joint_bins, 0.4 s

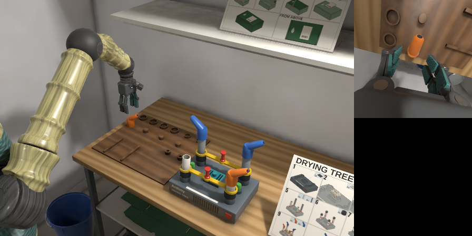R joints 127 -13 19 72 -9 -55 118, 864 90 124, 0 0 -100, -100 3 0, 62. Torso joints 594. Camera -209 -933 988, 70 47 -54, 56 -83 0

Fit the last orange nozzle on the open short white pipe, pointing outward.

117 125 123 129 129 141 128 141 128
